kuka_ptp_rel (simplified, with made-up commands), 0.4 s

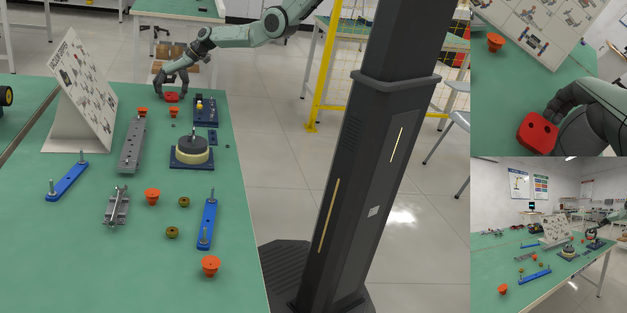R joints -14 30 44 38 -55 -69, 654 263 821, 1 4 -100, 40 91 4, 62, tips 19 16 149, 30 97 150, 8 97 150, -13 48 79. Torso joints 790. Base. Camera -740 1007 1432, 69 -54 -48, -57 -82 11

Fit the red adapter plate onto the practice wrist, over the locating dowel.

GRIP(48.8)
SET_thumb({thumb_x 0.1, thumb_y 4.4, thumb_z 0.0})
SET_index({index_x 0.0, index_y -5.8, index_z 0.0})
SET_middle({middle_x 0.0, middle_y -5.8, middle_z 0.0})
